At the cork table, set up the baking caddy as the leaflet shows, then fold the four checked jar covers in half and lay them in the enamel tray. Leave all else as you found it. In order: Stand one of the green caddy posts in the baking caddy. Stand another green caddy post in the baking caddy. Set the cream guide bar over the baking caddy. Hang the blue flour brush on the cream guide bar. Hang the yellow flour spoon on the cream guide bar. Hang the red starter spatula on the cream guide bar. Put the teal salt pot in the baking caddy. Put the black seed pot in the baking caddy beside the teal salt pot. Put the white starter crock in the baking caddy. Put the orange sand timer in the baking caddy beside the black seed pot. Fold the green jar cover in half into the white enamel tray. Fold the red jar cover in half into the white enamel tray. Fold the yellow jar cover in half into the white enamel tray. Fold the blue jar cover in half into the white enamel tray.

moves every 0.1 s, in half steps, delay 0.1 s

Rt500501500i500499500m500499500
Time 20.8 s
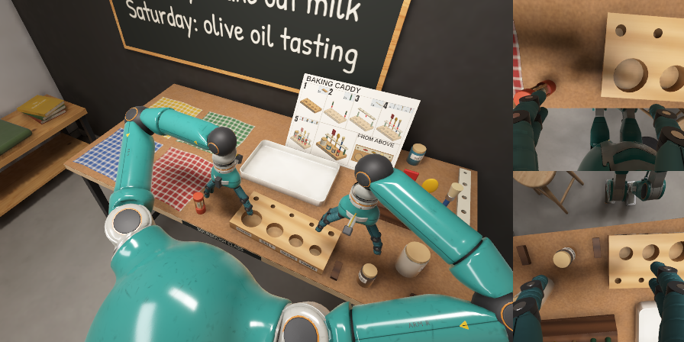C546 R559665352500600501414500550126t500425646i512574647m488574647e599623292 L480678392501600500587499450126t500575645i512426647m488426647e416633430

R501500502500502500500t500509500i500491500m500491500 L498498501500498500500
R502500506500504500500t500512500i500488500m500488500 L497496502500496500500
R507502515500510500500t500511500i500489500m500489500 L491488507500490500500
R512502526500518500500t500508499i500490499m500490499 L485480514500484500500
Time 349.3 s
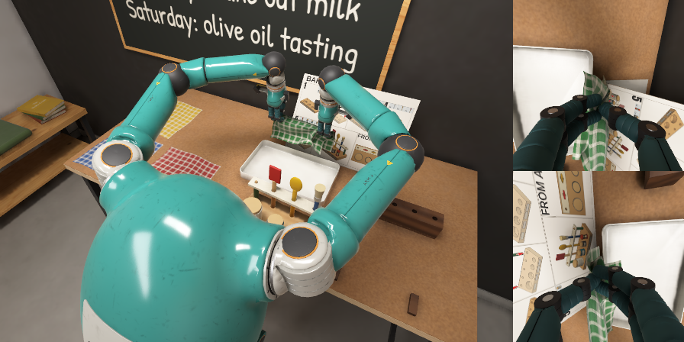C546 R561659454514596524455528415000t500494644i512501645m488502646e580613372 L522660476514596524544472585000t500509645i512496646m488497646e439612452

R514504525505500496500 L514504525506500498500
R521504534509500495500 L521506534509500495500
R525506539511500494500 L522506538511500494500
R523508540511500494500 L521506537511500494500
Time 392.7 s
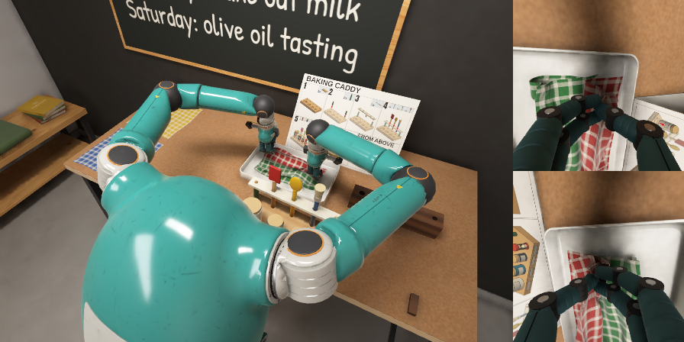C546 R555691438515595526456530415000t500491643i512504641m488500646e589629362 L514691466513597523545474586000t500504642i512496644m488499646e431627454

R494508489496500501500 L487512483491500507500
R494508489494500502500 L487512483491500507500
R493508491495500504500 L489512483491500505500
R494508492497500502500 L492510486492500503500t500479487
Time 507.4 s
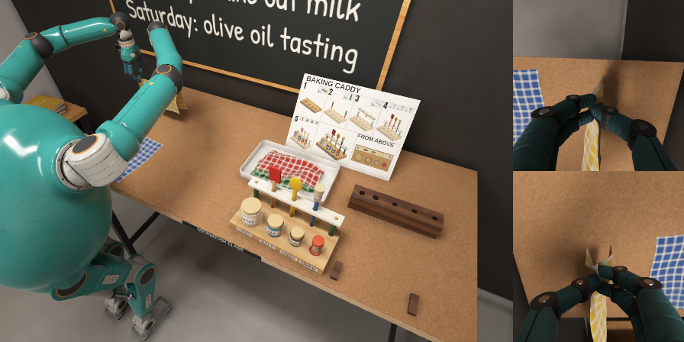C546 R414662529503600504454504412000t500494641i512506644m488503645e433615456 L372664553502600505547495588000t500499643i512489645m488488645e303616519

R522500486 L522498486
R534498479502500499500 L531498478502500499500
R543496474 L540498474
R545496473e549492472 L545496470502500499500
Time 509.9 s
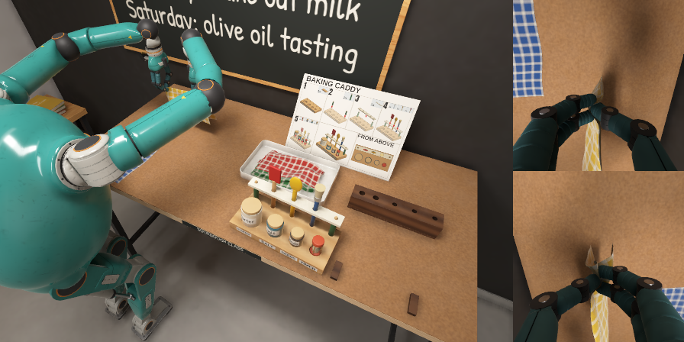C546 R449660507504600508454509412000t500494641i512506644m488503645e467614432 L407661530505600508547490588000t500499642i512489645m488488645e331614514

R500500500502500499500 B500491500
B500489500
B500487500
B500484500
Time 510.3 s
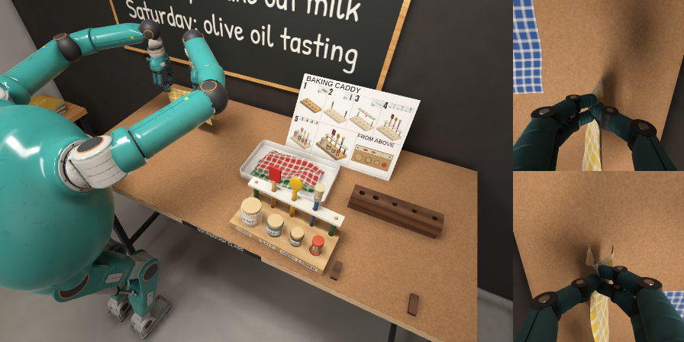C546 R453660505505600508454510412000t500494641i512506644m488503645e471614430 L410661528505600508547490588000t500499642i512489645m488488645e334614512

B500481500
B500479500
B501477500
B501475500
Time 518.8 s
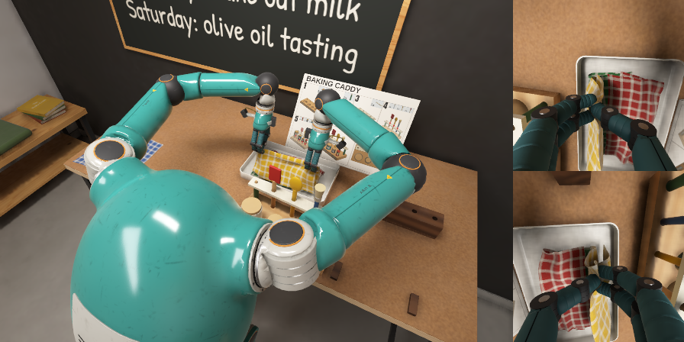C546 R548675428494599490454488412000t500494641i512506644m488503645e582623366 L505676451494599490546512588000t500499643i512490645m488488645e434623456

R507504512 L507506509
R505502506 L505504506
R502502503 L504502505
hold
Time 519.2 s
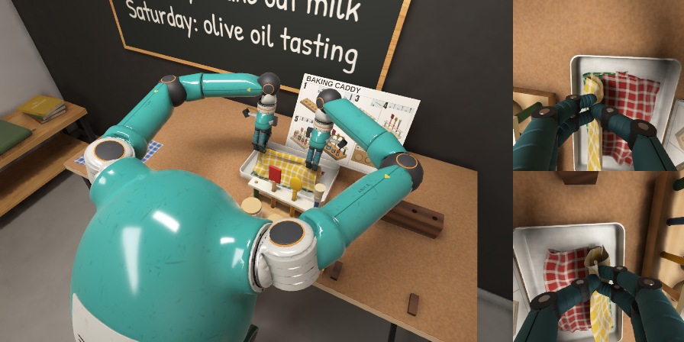C546 R549676429494599490454488412000t500494641i512506644m488503645e581623367 L506676452494599490546512588000t500499643i512490645m488488645e435623455

hold
hold
hold
R500498500
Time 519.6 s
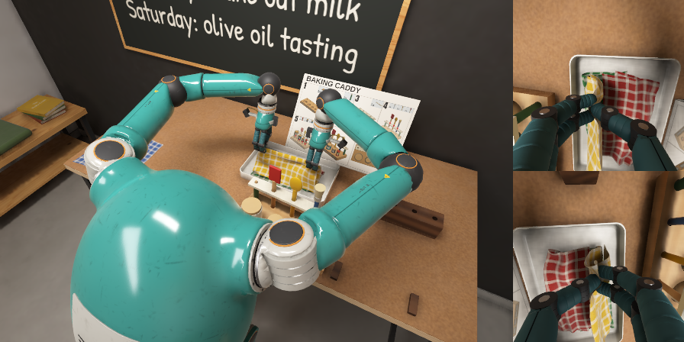C546 R549676429494599490454488412000t500494641i512506644m488503645e581623367 L507677452494599490546512588000t500499643i512490645m488488645e435623455

hold
R500498500
hold
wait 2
R501500502 L500502503
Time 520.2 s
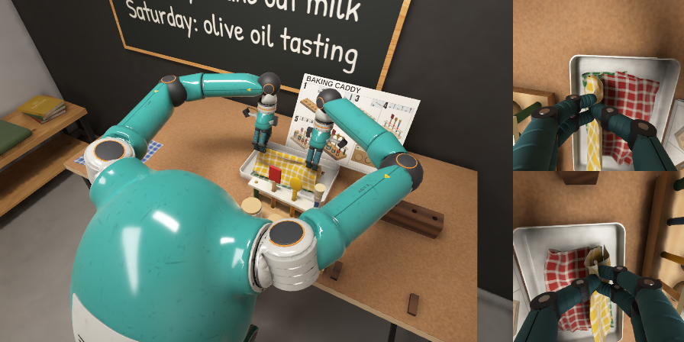C546 R549676429494599490454488412000t500494641i512506644m488503645e581623367 L507676452494599490546512588000t500499643i512490645m488488645e435623455

R503504508 L503504508
R507506512 L506508511
R508508514 L507508512
R508506514 L508508514
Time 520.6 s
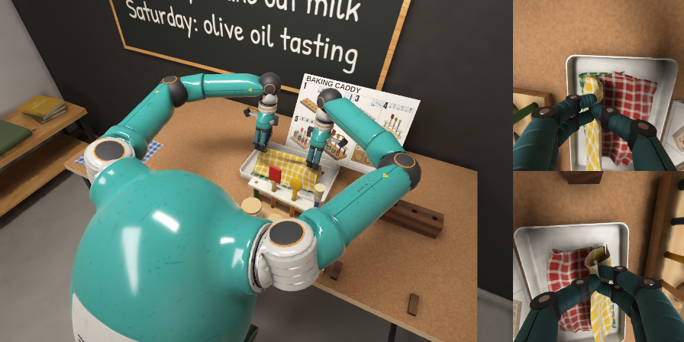C546 R550677432494599490454488412000t500494641i512506644m488503645e580624368 L508678455494599490546512588000t500499643i512490645m488488645e436624455

R508506514 L508510514
R509508515 L507510512
R509508515 L508510514
R508508514 L508510514
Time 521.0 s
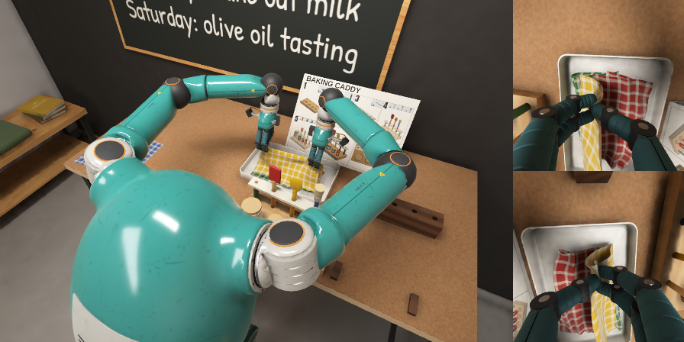C546 R552678435493599490454488412000t500494641i512506644m488503645e579625370 L509680458494599490546512588000t500499643i512490645m488488645e438625454

R508510514 L507510512
R507512512 L506512511
R506514511e495498506 L507512509
R506514511 L506514511
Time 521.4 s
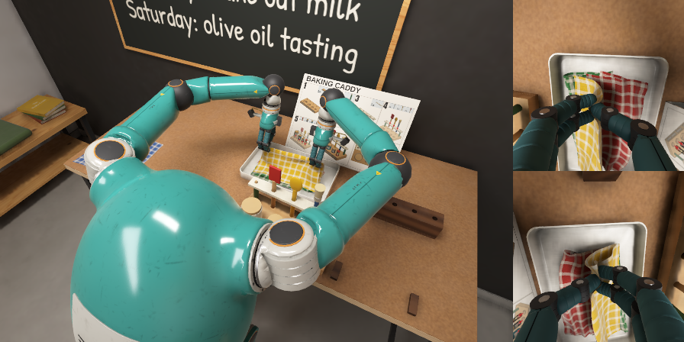C546 R554681438493599490454488412000t500494641i512506644m488503645e577625372 L511682460494599490546512588000t500499643i512490645m488488645e440626454

R507512512 L506514511
R509514511 L506514511
R507516509 L507514509
R505514509 L506512511
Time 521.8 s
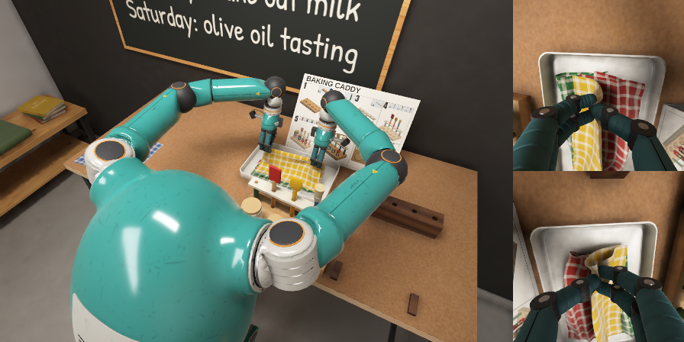C546 R555684440493599490454488412000t500494641i512506644m488503645e576627374 L512686462494599490546512588000t500499643i512490645m488488645e442628453

R505514509 L505512509
R505514509 L503514508
R503516508 L505516506
R504516505 L505514506
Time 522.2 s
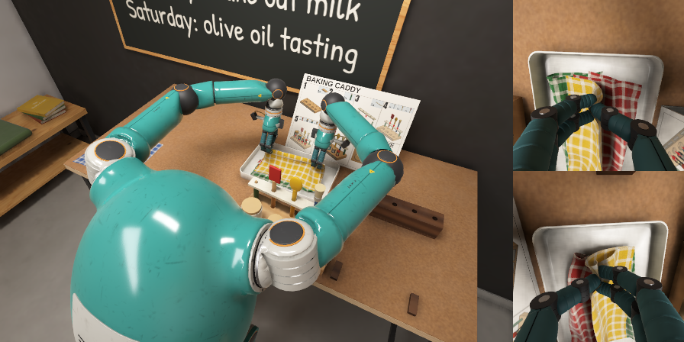C546 R556687442493599490454488412000t500494641i512506644m488503645e575628375 L513689464494599490546512588000t500499643i512490645m488488645e444629452

R504516505 L504514505
R504514505 L502514506
R504514505 L503514508
R502512506 L504512505
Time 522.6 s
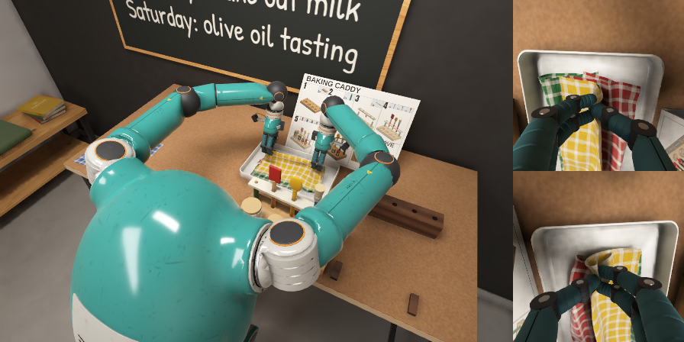C546 R557690443493599490454488412000t500494641i512506644m488503645e574630376 L514692465494599490546512588000t500499643i512490645m488488645e445631452

R501508504 L502508503
R501504502
hold
L500500500
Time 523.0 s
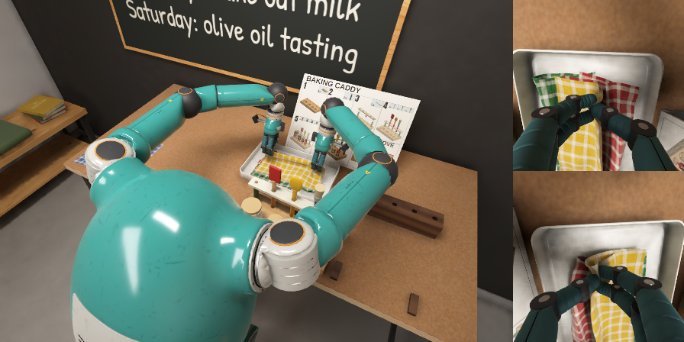C546 R557691444493599490454488412000t500494641i512506644m488503645e573631376 L514693466494599490546512588000t500499643i512490645m488488645e446631452

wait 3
R501502502502500499500 L501502502
R501504502 L502506503502500499500
R501508502503500498500 L502508503503500498500
R500508503503500498500 L501510504503500498500
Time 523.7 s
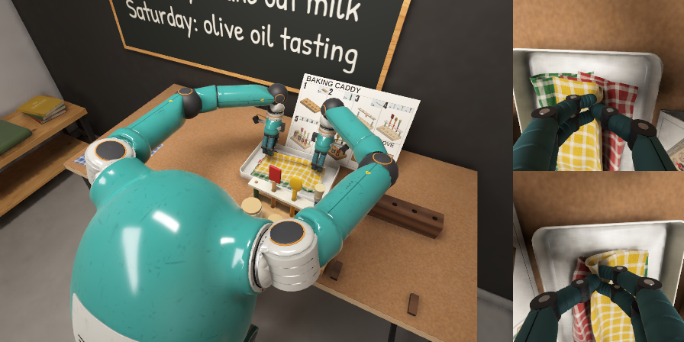C546 R558692444495599491454490412000t500494641i512506644m488503645e574631376 L515694466495599491546510588000t500499643i512490645m488488645e445632452

R500508503503500498500 L501510504503500498500
R501506502 L502506503
R503504500502500499500 L501502502
hold
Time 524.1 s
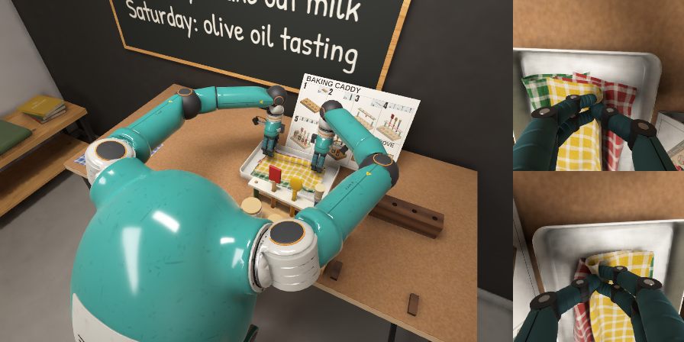C546 R558693445496600493454492412000t500494641i512506644m488503645e574632376 L515695467496600493546509588000t500499643i512490645m488488645e445632452

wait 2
Rt500517491i500488494m500484492 Lt500482488i500516493m500516493
Rt500506497i500497498m500496497 Lt500496496i500507497m500508497
Rt500492503i500508502m500510501 Lt500513502i500496501m500497501
Rt500487504i500512503m500514502 Lt500519503i500492502m500494502
Rt500485505i500512503m500515502 Lt500520503i500491502m500492502
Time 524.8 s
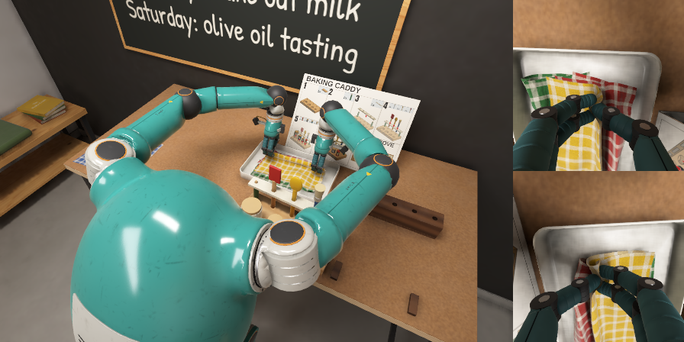C546 R558694445496600493454492412000t500493642i512508644m488506645e574632375 L515695467496600493546509588000t500502643i512490645m488489645e445632452

Rt500492502i500507501m500509501 Lt500512502i500494501
Rt500498500m500503500 Lt500504500i500498500m500498500
hold
Lt500499500
hold
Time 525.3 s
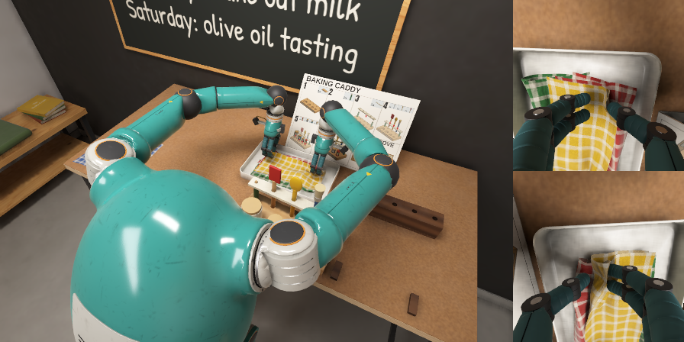C546 R558694445496600493454492412020t500481645i512518646m488518646e574632375 L515695467496600493546509588020t500519646i512482647m488482646e445632452

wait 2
R500500503 L501500502502500499500
R500500503503500498500 L501500502505500496500
R502498506508500497500 L502498506509500495500
R506498508511500494500 L503498508512500493500
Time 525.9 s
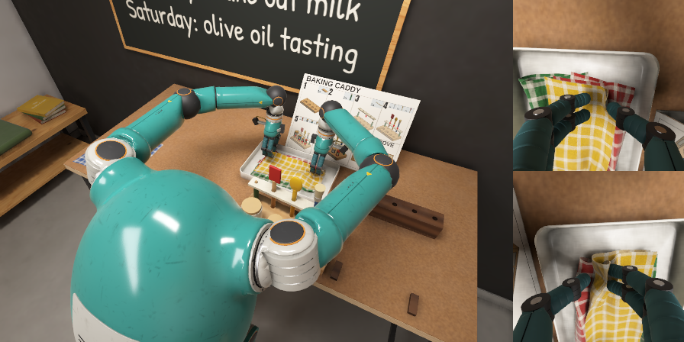C546 R558693445497600496453495412020t500481645i512518646m488518646e575631375 L515695468498600496547504588020t500519646i512482647m488482646e444632452

R507498512514500492500 L506496508515500491500
R507498512515500491500 L506496511515500491500
R507498512515500491500 L507496512515500491500
R508498514515500493500 L507496512515500491500
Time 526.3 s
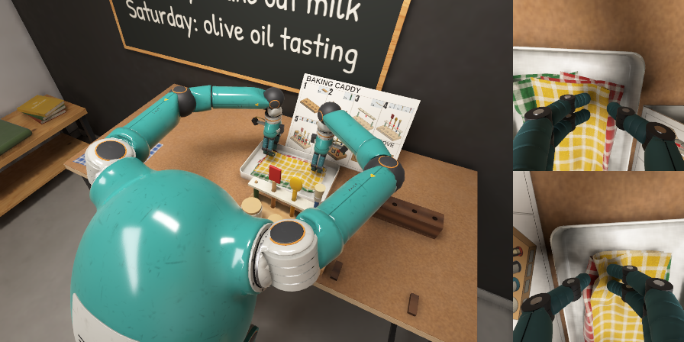C546 R560693448504600507454508412020t500481645i512518646m488518646e577631373 L517694471505600508546491588020t500519646i512482647m488482646e440631454

R508498514515500493500 L507498512514500492500
R507498512514500492500 L507498512512500493500
R505498514512500493500 L507498512512500493500
R507498515511500494500 L507496512511500494500
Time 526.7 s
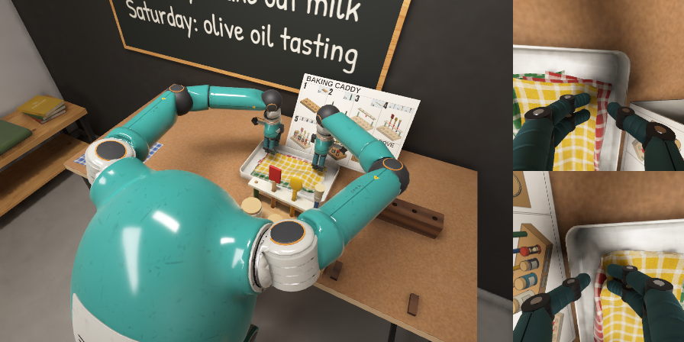C546 R561693451509598517454519413020t500481645i512518646m488518646e578631371 L519693474510598518545479587020t500519646i512482647m488482646e438630454

R508496514511500494500 L506494511509500495500
R509494511509500495500e503490498 L505490509506500495500
R507490509506500495500 L506488508505500496500
R505486509505500496500 L506488508505500496500
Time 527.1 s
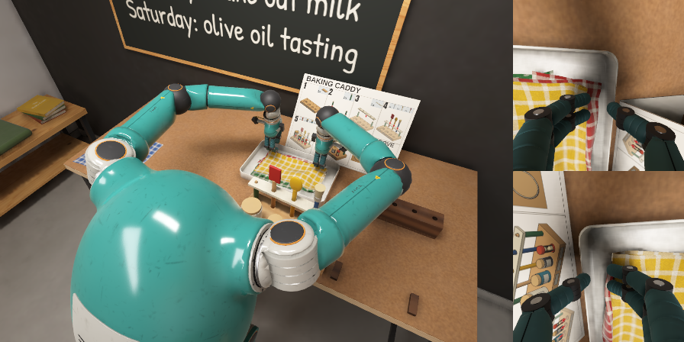C546 R563691454513596523455527415020t500481645i512518646m488518646e579629370 L520692476513596523545473585020t500519646i512482647m488482646e437629455

R503486508 L505486506
R504484505 L502482506498500501500
R502480503497500502500 L502478506495500504500
R501476502492500503500 L502480503494500505500
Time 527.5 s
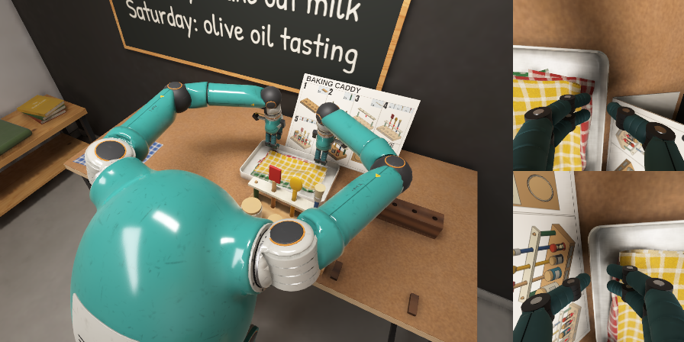C546 R564688455514596524455527415020t500481645i512518646m488518646e579628371 L520688477514596523545473585020t500519646i512482647m488482646e438628455

R498476501491500505500 L501480502492500506500
R499480498492500506500 L501480502491500505500
R499486498495500504500 L500486500
R499492498 L500494500498500501500
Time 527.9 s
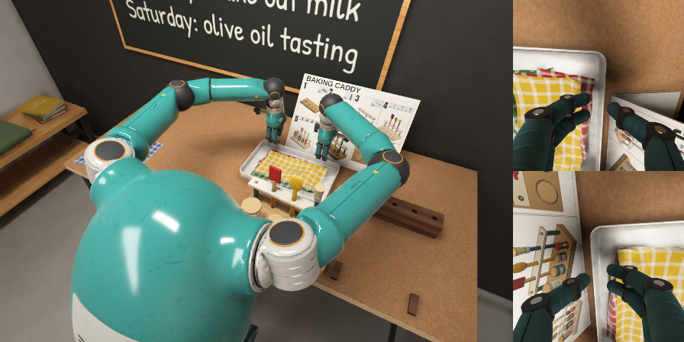C546 R564683455510598518454521413020t500481645i512518646m488518646e577626372 L521684477510598518545479587020t500519646i512482647m488482646e441626454

L500498500
hold
R501500502498500501500
hold
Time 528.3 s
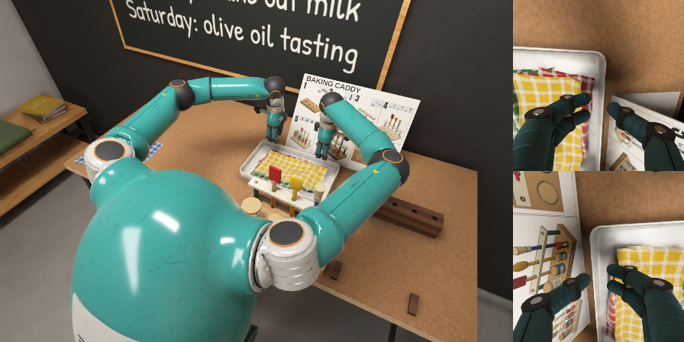C546 R564683455510598517454520413020t500481645i512518646m488518646e577626373 L521684477510598517546480587020t500519646i512482647m488482646e441626454

hold
R499498498t500495500i500504500m500505500 L499498498498500501500t500504500i500496500m500495500
R498496497t500487500i500513500m500513500 L498496497t500513500i500487500m500487500
R494492492496500501500i500512500 L495492494497500502500
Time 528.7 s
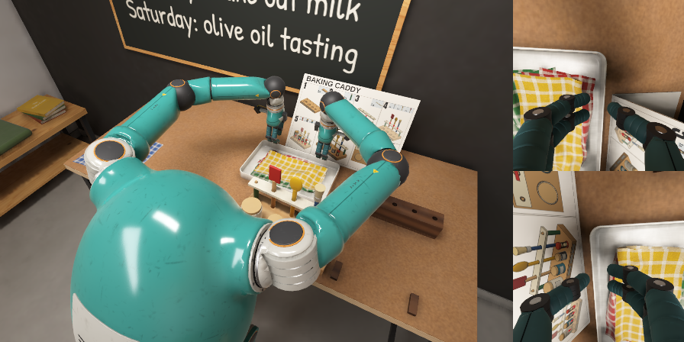C546 R564682455509598517454520413029t500476645i512522646m488522647e577625373 L520683477509598517546481587029t500524646i512478647m488478646e441625453

R493488488492500503500 L491488492492500503500
R492486486491500505500 L490484490491500505500
R491484485491500505500 L489484489491500505500
R489484486491500505500 L490484487491500505500
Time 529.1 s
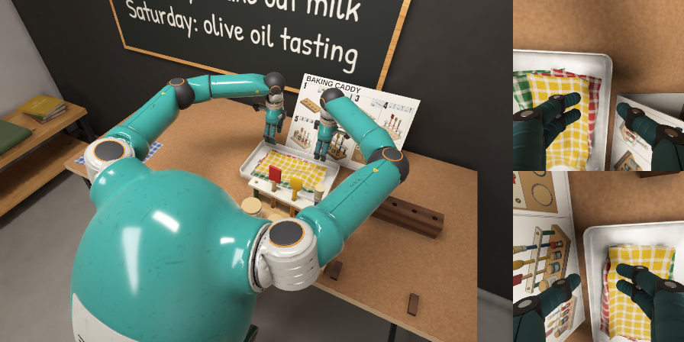C546 R562679452507599511454513412046t500468645i512531646m488531647e576624373 L518680474506599511546487588046t500532646i512469647m488469646e441624454

R492486486492500506500 L490486490494500505500
R494492492495500504500 L494492495495500504500
R499496496 L496496498
L499498498
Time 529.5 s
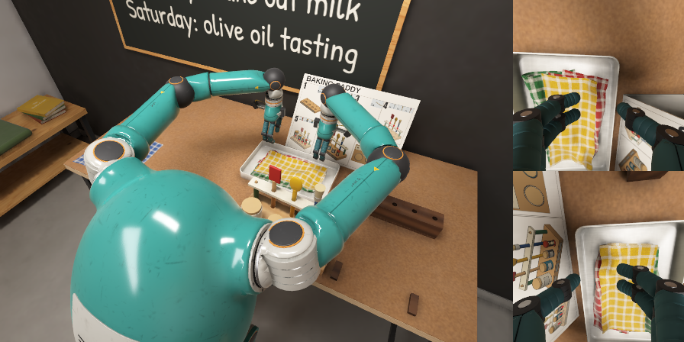C546 R560677450504600507454508412046t500468645i512531646m488531647e576623373 L517678473504600507547492588046t500532646i512469647m488469646e441623454

hold
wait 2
B500501500
B500503500
B499505500
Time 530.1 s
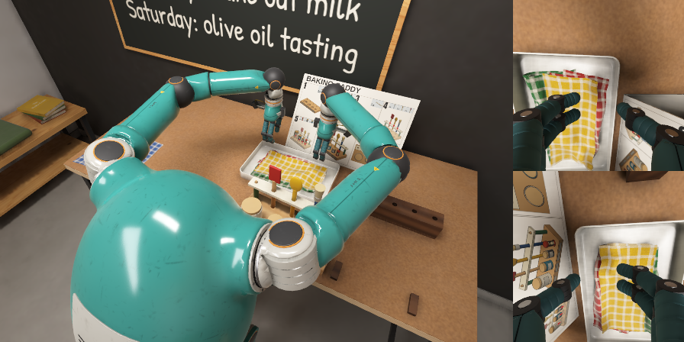C546 R560677450504600507454508412046t500468645i512531646m488531647e576623373 L517678473504600507546492588046t500532646i512469647m488469646e440623454

R497500500 B499507500
B498510500
B498513500
B498516500
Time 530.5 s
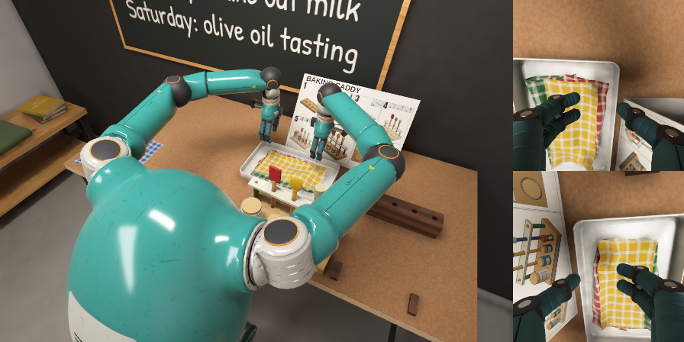C546 R557677451504600507454508412046t500468645i512531646m488531647e572623375 L513678474504600507546492588046t500532646i512469647m488469646e436623455

B497518500
B496520500
B496522500
B496524500
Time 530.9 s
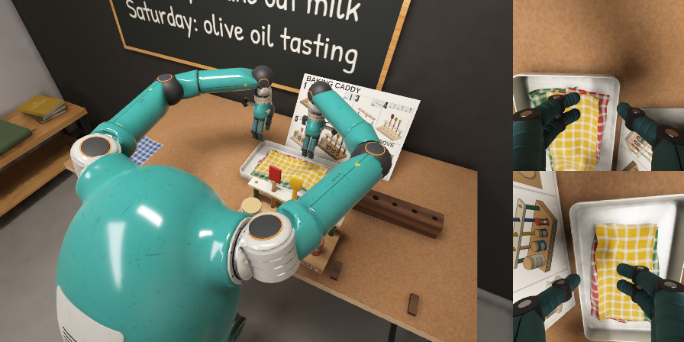C546 R549677454504600507454508412046t500468645i512531646m488531647e564623378 L505678477504600507546492588046t500532646i512469647m488469646e428623458

B496526500
B496529500
B496531500
B495532500
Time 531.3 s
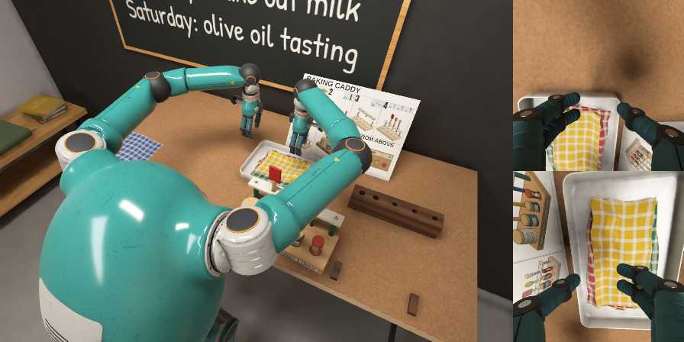C546 R538677458504600507454508412046t500468645i512531646m488531647e552623382 L494678481504600507546492588046t500532646i512469647m488469646e417623463

B494533500
B494535500
B494536500
B494537500
